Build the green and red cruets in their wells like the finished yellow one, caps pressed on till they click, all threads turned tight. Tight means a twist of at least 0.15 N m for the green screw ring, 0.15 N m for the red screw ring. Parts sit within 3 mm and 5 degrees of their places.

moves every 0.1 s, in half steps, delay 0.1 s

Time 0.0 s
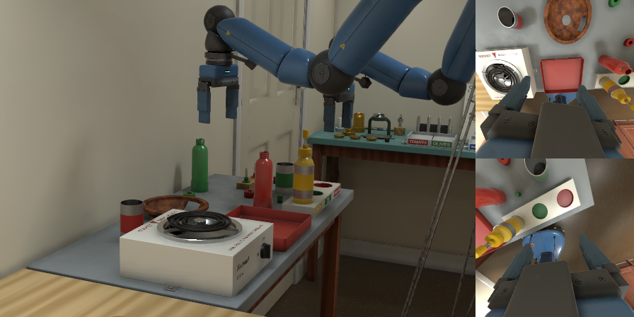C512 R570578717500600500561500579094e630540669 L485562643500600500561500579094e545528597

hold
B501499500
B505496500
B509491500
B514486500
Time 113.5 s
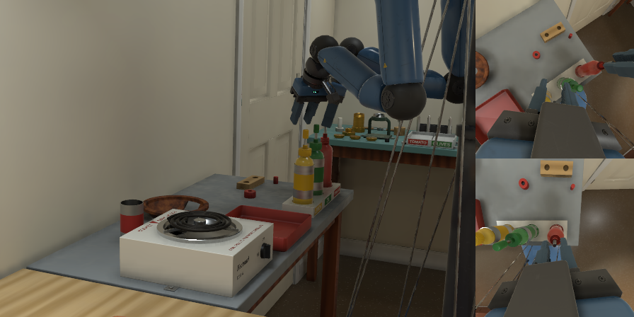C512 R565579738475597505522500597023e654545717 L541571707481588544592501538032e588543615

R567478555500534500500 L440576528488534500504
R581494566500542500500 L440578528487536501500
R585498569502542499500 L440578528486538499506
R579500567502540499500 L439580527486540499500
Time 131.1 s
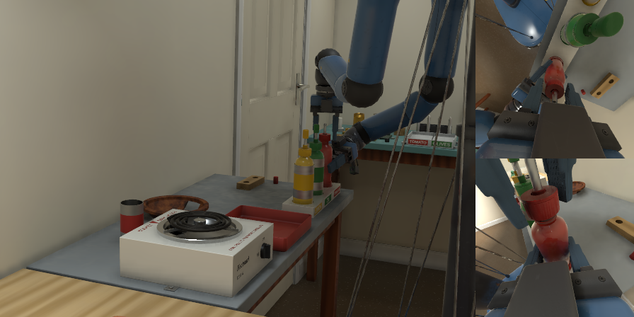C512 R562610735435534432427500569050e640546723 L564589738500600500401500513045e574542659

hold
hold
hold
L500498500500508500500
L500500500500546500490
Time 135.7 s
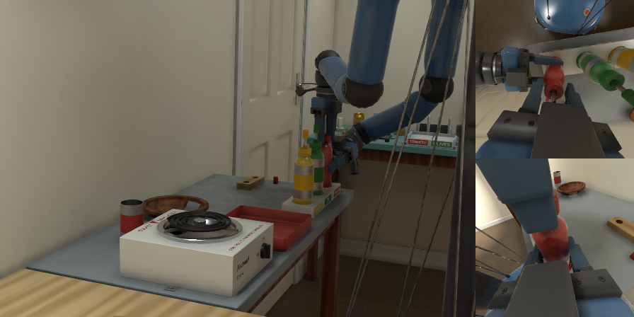C512 R562610735436534432427500569050e640546723 L564590738500600500441500420045e574542659

L500498500500392500500
L500500500499392498500
L500500500499392498500
L500500500498392501500
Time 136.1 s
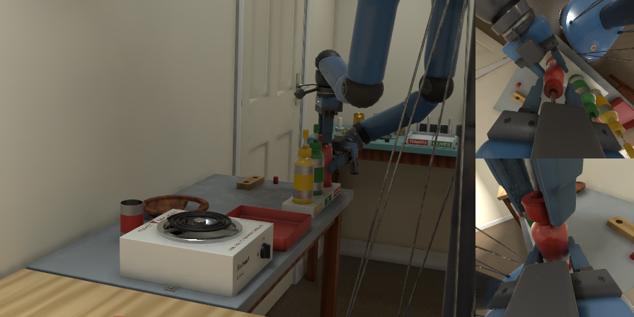C512 R562610735436534432427500569050e640546723 L564590738500600500518500402045e574542659

L501498502498392501500
L501498502500392500500
L500500500500392500500
L499500498500392500500
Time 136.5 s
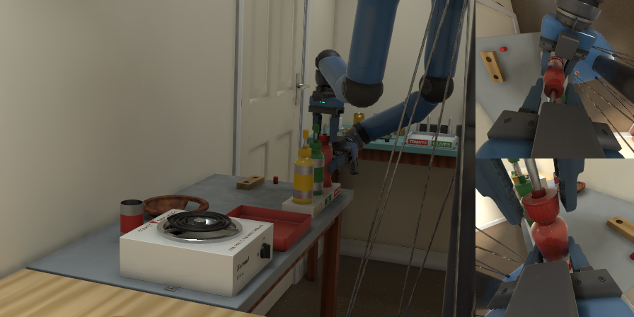C512 R562610735436534432427500569050e640546723 L564590738500600500579500438045e574542659

L500500500500392500500
L500500500500392500500
L500500500500392500500
L500500500500390500500
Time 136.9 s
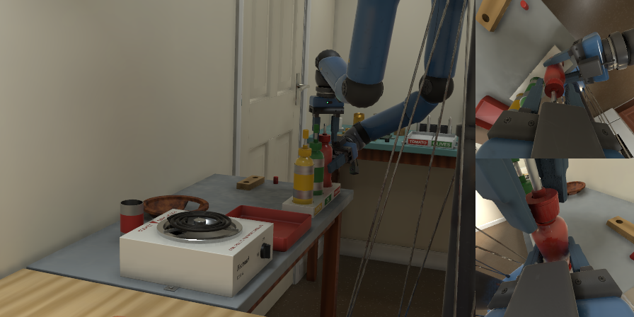C512 R562610735436534432427500569050e640546723 L564590738500600500597500525045e574542659

L500498500500392500500
L500498500500392500500
L500500500500392500500
L500500500500392500500
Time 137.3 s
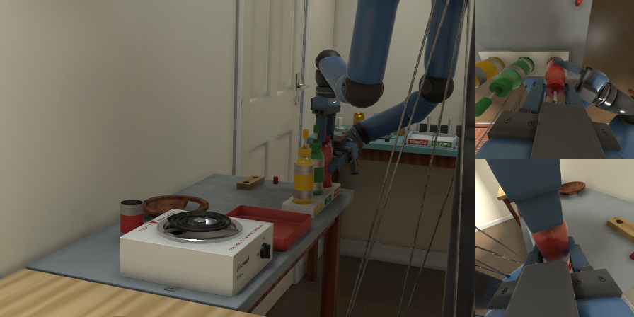C512 R562610735436534432427500569050e640546723 L564590738500600500547500588045e574542659

L500500500500392500500
L500498500500392500500
L500498500500392500500
L500500500500392500500
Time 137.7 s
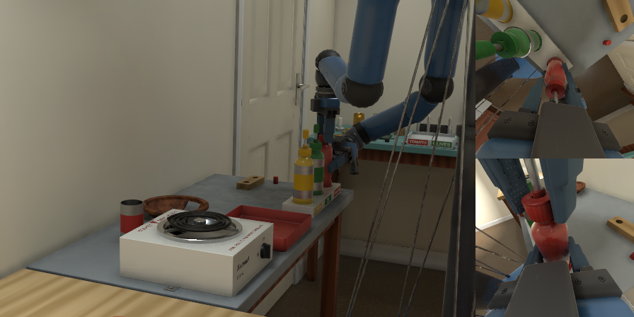C512 R562610735436534432427500569050e640546723 L564590738500600500467500594045e574542659

L500500500500390500500
L500500500500390500500
L500500500500400500500
L500500500500438500500
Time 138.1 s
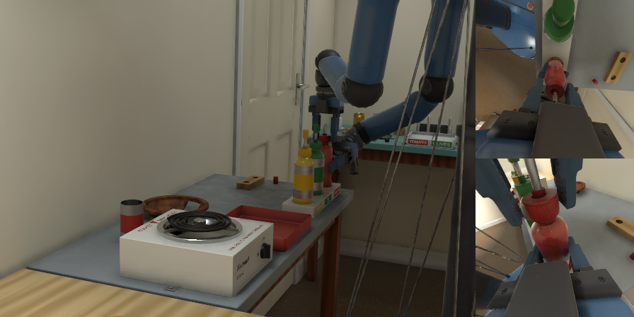C512 R562610735436534432427500569050e640546723 L564590738500600500408500540045e574542659

L500500500500478500500
hold
L500500500500500500481
hold
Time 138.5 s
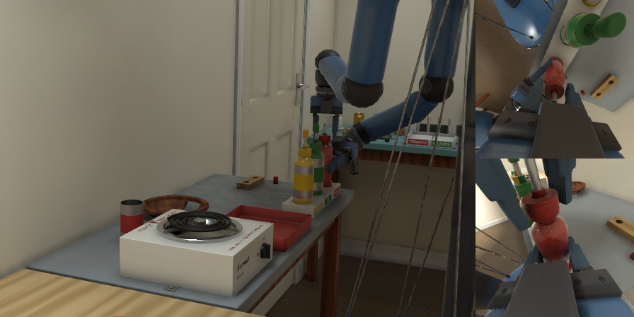C512 R562610735436534432427500569050e640546723 L564590738500600500401500512045e574542659

hold
hold
hold
hold
L500498500500508500500
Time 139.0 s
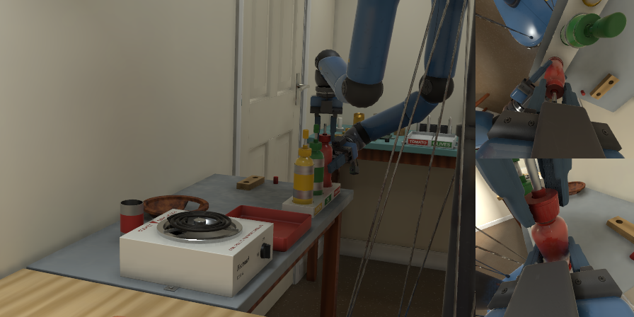C512 R562610735435534432427500569050e640546723 L564590738500600500401500512034e574542659

L500498500500546500490
L500500500500588500500
L500500500500606500500
L502500499500608500500
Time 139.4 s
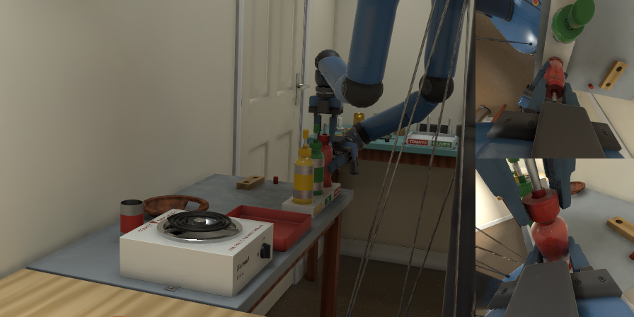C512 R562610735435534432427500569050e640546723 L564590738500600500411500545034e574542659

L502500499500608500500
L502500499500608500500
L502500499499608498500
L502500499499608498500
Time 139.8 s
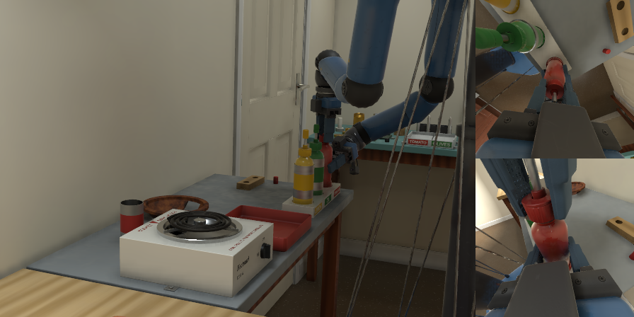C512 R562610735435534432427499569050e641546723 L564590738500600500472500596034e574542659

L502500499500608500500
L502500499500608500500
L501500497500608500500
L501500497500608500500
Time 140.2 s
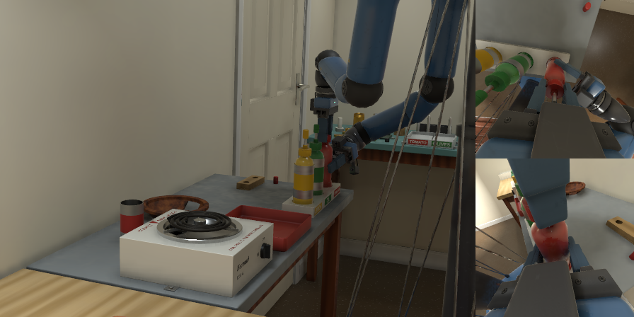C512 R562610735435534432427499569050e641546723 L564590738500600500551500586034e574542659

L501500497498610501500
L501500497498610501500
L501500497498608501500
L501500497498608501500
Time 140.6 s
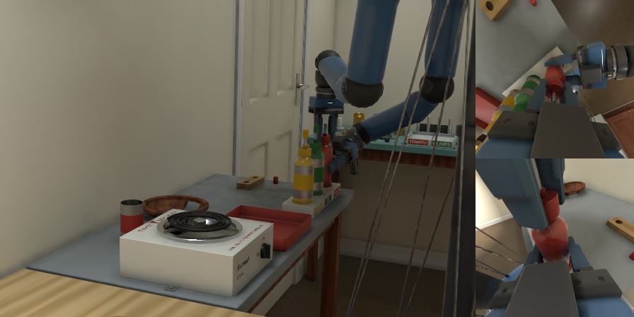C512 R562610735435534432427499569050e641546723 L564590738500600501595500530034e574542659

L501500497500608500500
L498500497500608500500
L498502497498608501500
L499502498498608501500
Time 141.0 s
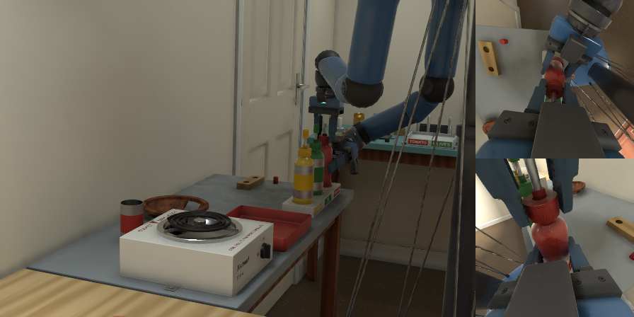C512 R562610735435534432427500569050e641546723 L564590738500600501587500451034e574542659

L499502498500608500500
L499502498500608500500
R500500500 L499502498500608500500
L499502498500608500500
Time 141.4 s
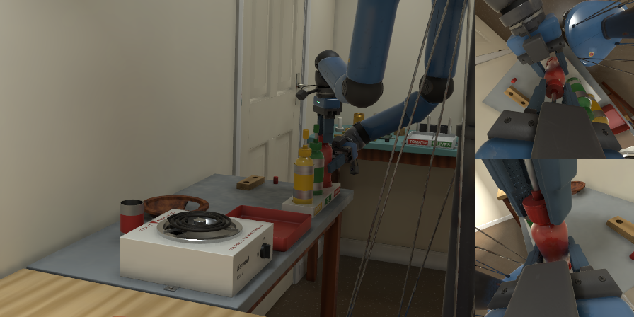C512 R562610735436534432427500569050e640546723 L564590738501600500513500401034e574542659

L499502498500608500500
L499502498500608500500
L500502500500608500500
L500502500500602500500
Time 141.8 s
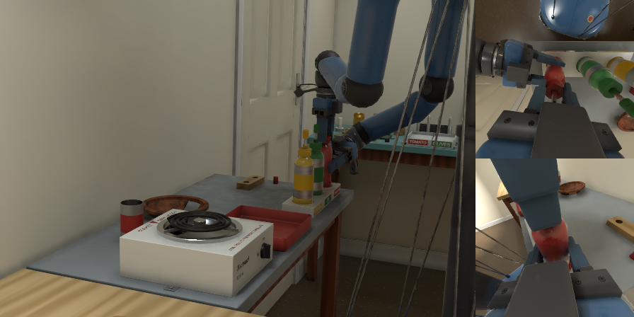C512 R562610735435534432427500569050e640546723 L564590738500600500436500423034e574542659

L500502500500564500500
L500502500500522500500
hold
hold
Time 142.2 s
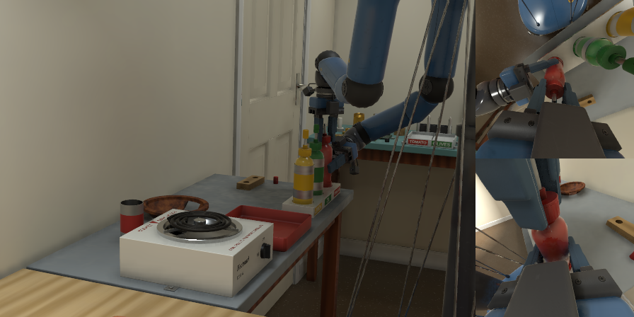C512 R562610735435534432427500569050e640546723 L564590738500600500408500462034e574542659

L500502500500498500512
hold
hold
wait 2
L500500500500500500500
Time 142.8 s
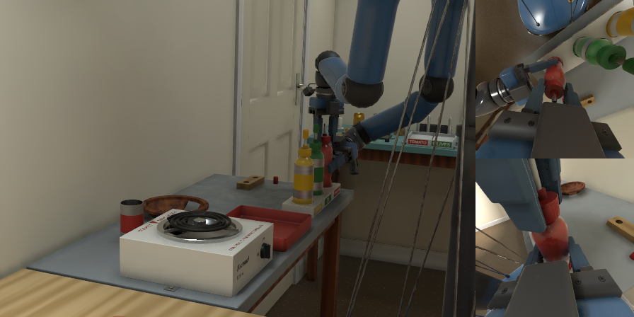C512 R562610735435534432427500569050e640546723 L564591738500600500408500462040e574542659

L500498500500476500500
L500498500500432500500
L500498500500402500500
L500500500500392500500
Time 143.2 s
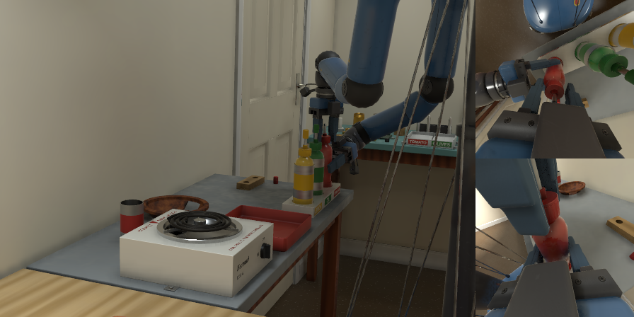C512 R562610735436534432427500569050e640546723 L564591738500600500414500449046e574542659

L500500500500392500500
L500500500500392500500
L500498500500392500500
L500498500500392500500
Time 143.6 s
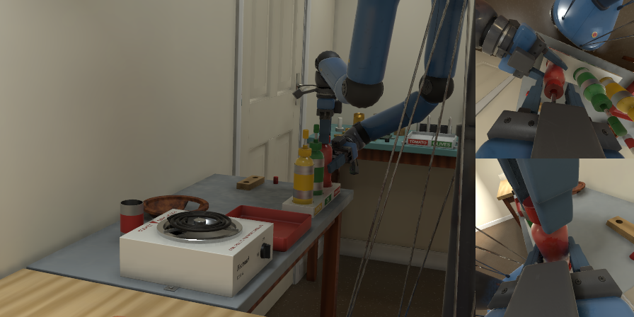C512 R562610735435534432427500569050e640546723 L564591738500600500478500403046e574542659

L500500500500392500500
L500500500499392498500
L500500500499392498500
L500498500498392501500
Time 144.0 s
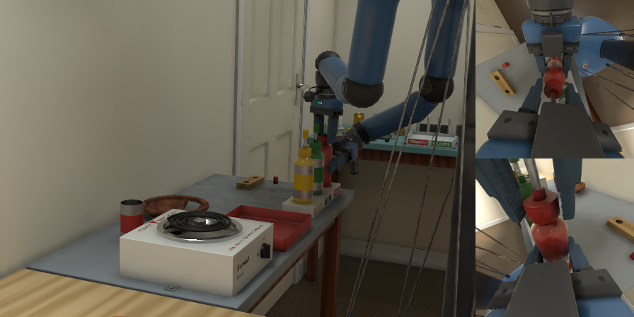C512 R562610735435534432427500569050e640546723 L564591738500600500565500424046e574542659

L500500500498392501500
L500500500500392500500
L500500500500390500500
L500500500500392500500
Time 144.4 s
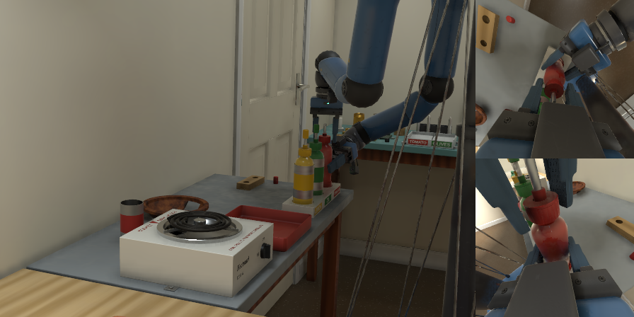C512 R562610735435534432427500569050e640546723 L564591738500600500600500495046e574542659

L500498500500392500500
L500498500500392500500
L500500500500392500500
L500500500500392500500
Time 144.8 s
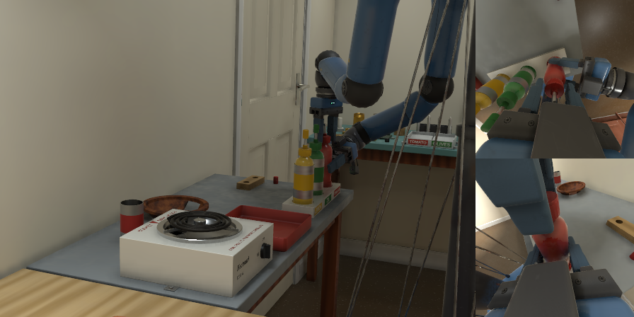C512 R562610735436534432427500569050e640546723 L564590738500600500571500570046e574542659

L500500500500392500500
L500500500500392500500
L500500500500392500500
L500498500500392500500
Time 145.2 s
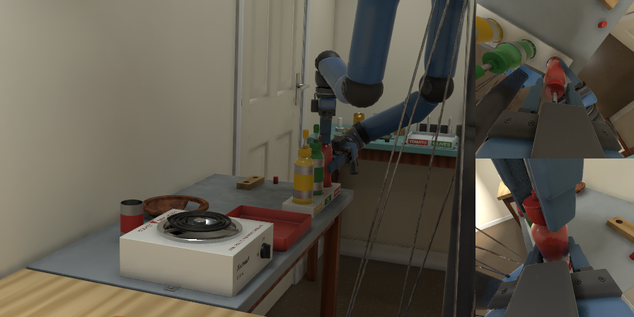C512 R562610735435534432427500569050e640546723 L564591738500600500497500600046e574542659

L500498500500392500500
L500500500500390500500
L500500500500392500500
L499500498500392500500
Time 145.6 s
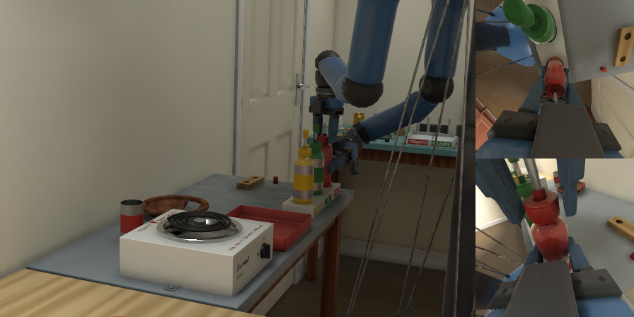C512 R562610735435534432427500569050e640546723 L564590738500600500432500573046e574542659

L499498498500416500500
L500498500500460500500
hold
hold
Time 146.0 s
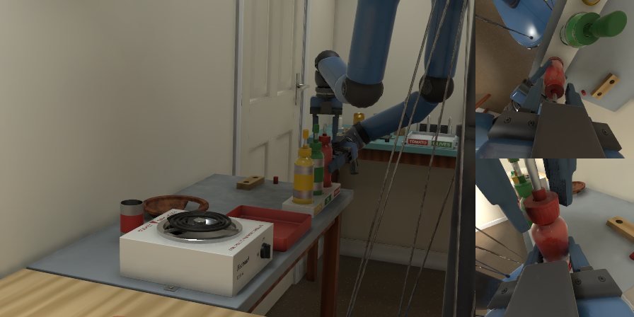C512 R562610735435534432427500569050e640546723 L564590738500600500401500513046e574542659

L500500500500500500481
hold
hold
hold
hold
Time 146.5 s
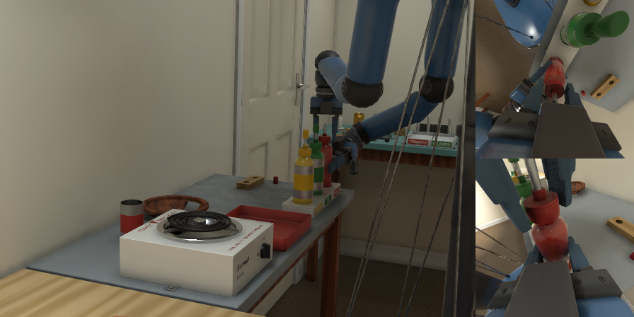C512 R562610735435534432427500569050e640546723 L564590738500600500401500512044e574542659

hold
L500500500500524500500
L500500500500568500500
L500500500500598500490
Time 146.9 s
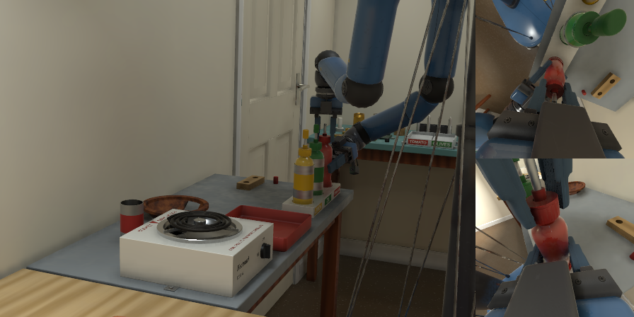C512 R562610735435534432427500569050e640546723 L564590738500600500401500515034e574542659

L500500500500606500500
L502500499500606500500
L502500499500608500500
L502500499500608500500
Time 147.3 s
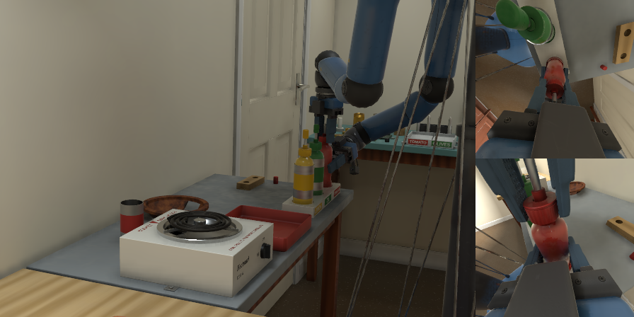C512 R562610735435534432427500569050e640546723 L564590738500600500443500582033e574542659

L500500500500606500500
L502502499500606500500
L502502499500608500500
L502502499500608500500
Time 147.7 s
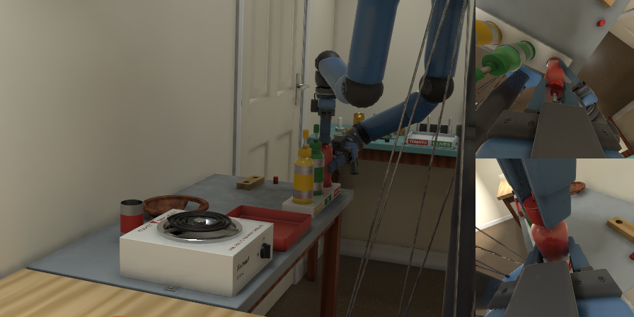C512 R562610735435534432427500569050e640546723 L564591738500600500520500598033e574542659

L499502498499608498500
L499502498500608500500
L501502497500606500500
L501502497498606501500
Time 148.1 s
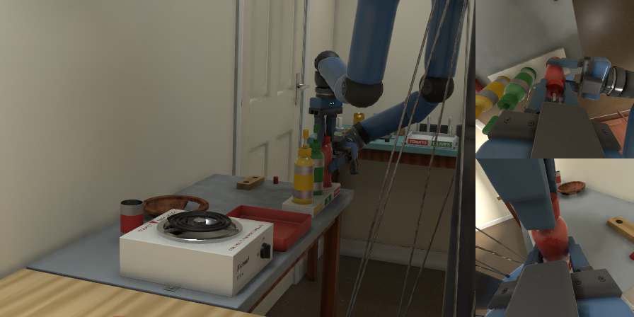C512 R562610735435534432427500569050e640546723 L564591738500600500580499560033e574542659

L501502497498608501500
L501502497500608500500
L499502498500608500500
L499502498500606500500
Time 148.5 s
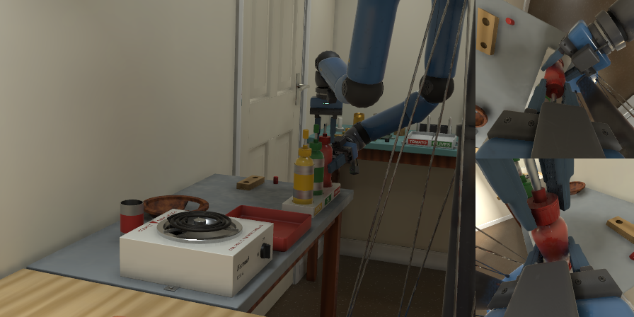C512 R562610735435534432427500569050e641546723 L564591738500600500599500483033e574542659

L499502498500606500500
L499502498500608500500
L499502498500608500500
L499502498500606500500
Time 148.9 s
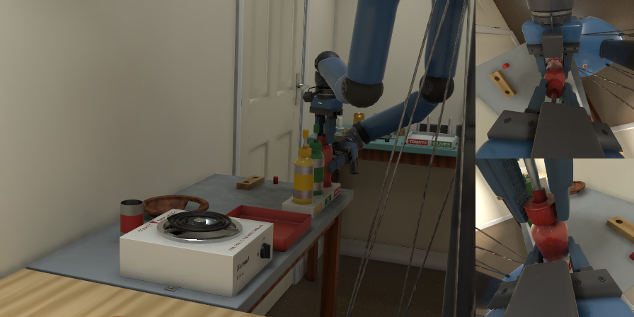C512 R562610735436534432427500569050e641546723 L564591738501600500547500412033e574542659

L499504498500606500500
L500504500501610502500
L501504502501614502500
L501502502500590500490
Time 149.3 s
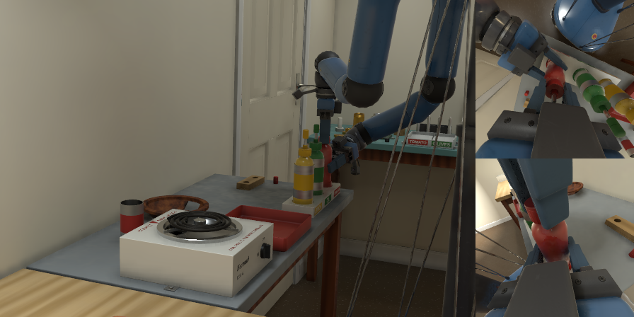C512 R562610736434534433429501570049e641546722 L564591738501600500481500402035e574542659

L498502501500544500490
L500502500500514500490
hold
hold
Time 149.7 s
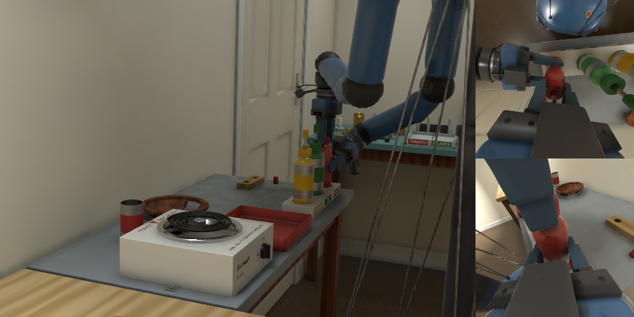C512 R562610736434534433429501570049e641546723 L564591737500600500437500423034e574542659

L499502503
hold
hold
R499500498503496501523 L499502503500504500514
hold
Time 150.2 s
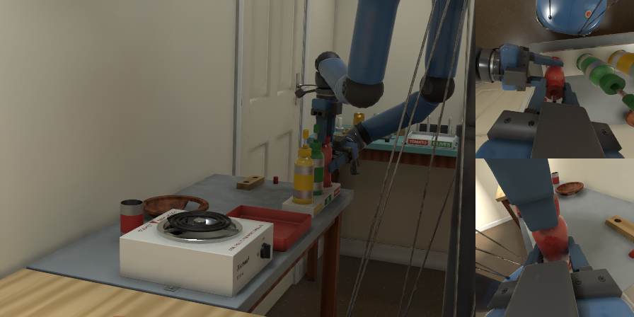C512 R562610736434534433429501570049e641546723 L564591737500600500436500423034e574542659

hold
hold
hold
R499500498500498500500
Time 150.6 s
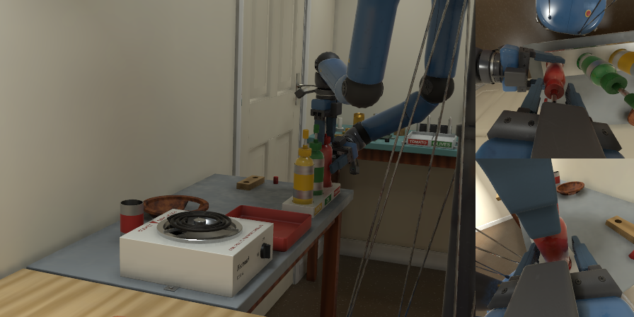C512 R562610736435534432428500569072e641546723 L564592738500600500435500424048e574542659

L502498499500492500500
L502498499500456500500
L500500500500416500500
L500500500500398500500
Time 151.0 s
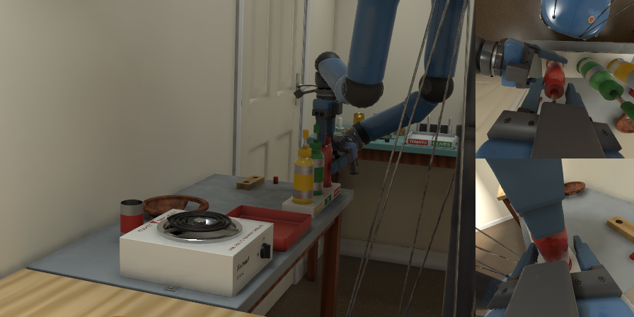C512 R562610735435534432427500569072e640546723 L564591738500600500454500411048e574542659

L500500500498396501500
L500500500498396501500
L500498500500404500500
L499498498500440500500
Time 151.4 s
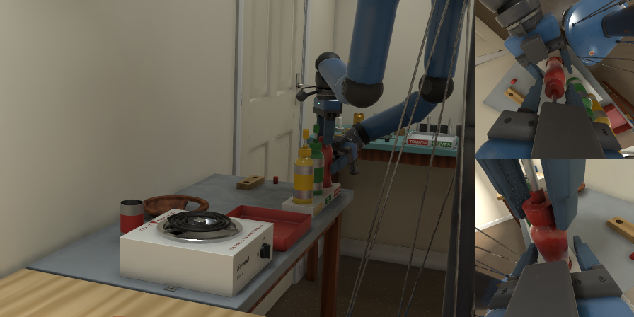C512 R562610735435534432427500569072e640546723 L564591738500600500531500405048e574542659

L499500498
hold
L500500500500500500500
hold
R503498501 L500498500
R510494508 L500488500502500499500
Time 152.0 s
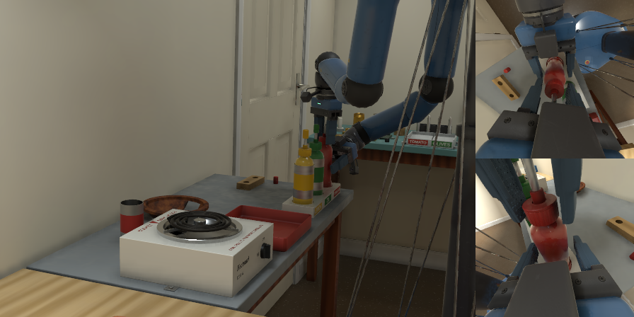C512 R562610735435534432427500569072e640546723 L564591738500600500547500412048e574542659

R518490519 L501474502504500500500
R532482535 L501456502508500502500
R541476550502500499496 L499438503513500502500
R533480560506506494500 L495430499513500502500
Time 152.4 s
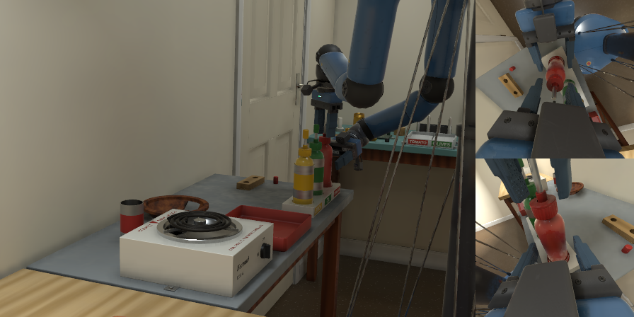C512 R566608740435534432427500569072e641546723 L564586738500600503547503412048e574542658

R515490565509516488487 L488432491513498502500
R488502574516528476500 L468446473515488503500
R466512580523538468481 L445458454516480504500
R453516574524542462500 L430466441515476505500
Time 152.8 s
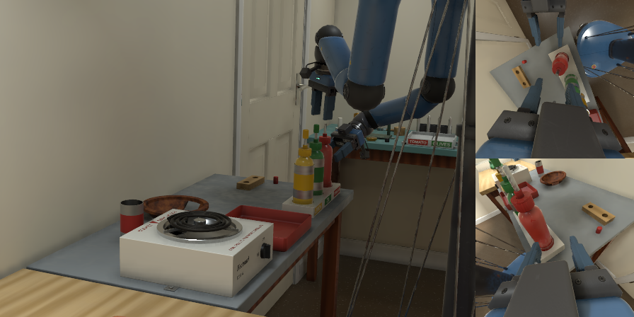C512 R568606757431549446439502579052e641546723 L559571734497599516552515416048e574543654

R446516566523544461491 L428470438515474505500
R435516555521544460500 L434474444515476505500
R428516543518544459497 L444478452512480505500
R427514522512544458500 L459484466508486502500
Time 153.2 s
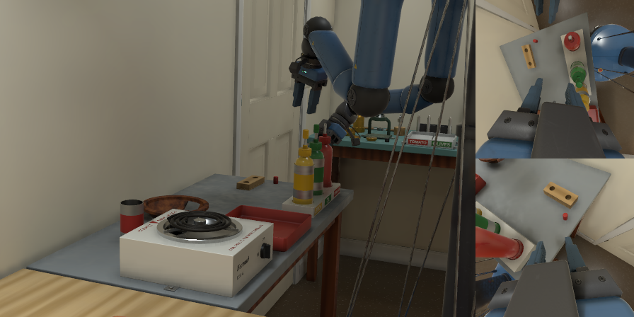C512 R555610770438576478468502595038e641546723 L544564721490596526565526429048e575545642

R429512505508544458500 L474490480505492501500
R432514491505544458500 L488496491501496502500
R437516484503542459500 L496500498
R449526484502532468500
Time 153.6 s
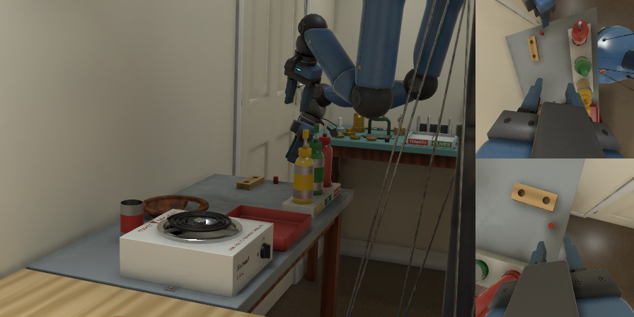C512 R540613771463593499501501600038e631544728 L539562717487595528569529434048e576546638

R459536489502520483500
R476536495499508494500
R490530499499502498500
R498516501
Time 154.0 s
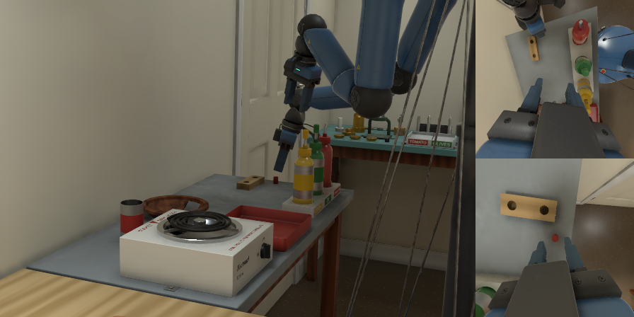C512 R532620769474597504514500599038e617541733 L539562717487595528569529434048e576546638

R500504500
hold
hold
R497506499
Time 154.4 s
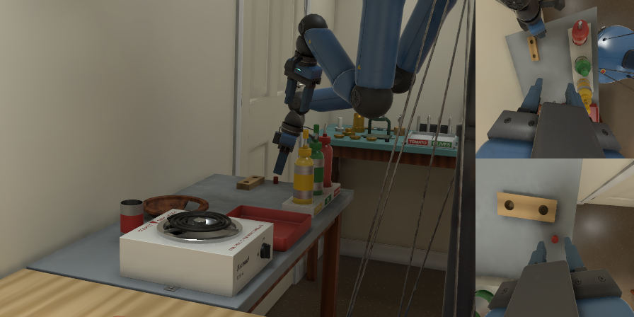C512 R532622769474597504514500599038e615540733 L539562717487595528569529434048e576546638

R496516500
R494524501
R492530502
R492526502
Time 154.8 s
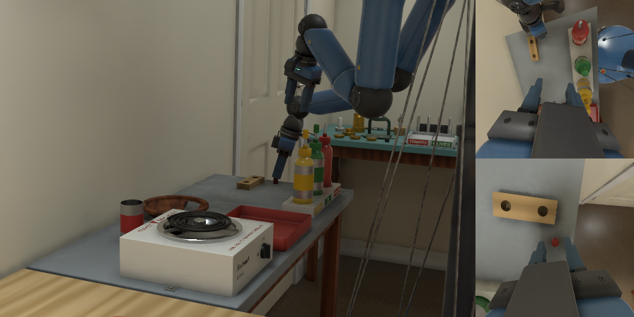C512 R531626769474597504514500599038e613540734 L539562717487595528569529434048e576546638

R496518500
R498508501
R500502500
hold
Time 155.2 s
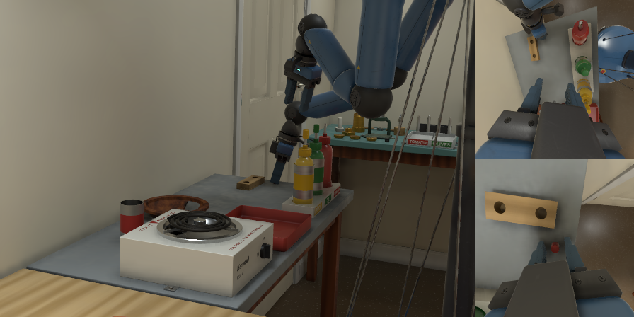C512 R530630769474597504514500599038e610538736 L539562717487595528569529434048e576546638

R500500500500500500462
hold
hold
hold
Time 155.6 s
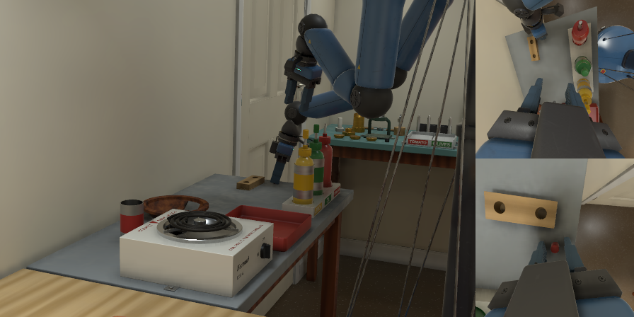C512 R530630769474597504514500599030e610538736 L539562717487595528569529434048e576546638

hold
hold
R502498499
R500490500
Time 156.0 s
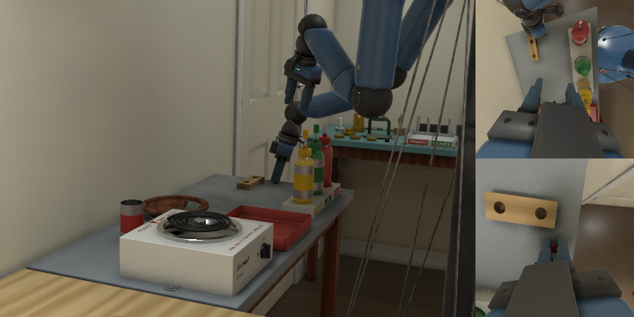C512 R530630769474597504514500599015e610538736 L539562717487595528569529434048e576546638

R500480500
R500468500
R500458500
R500462500
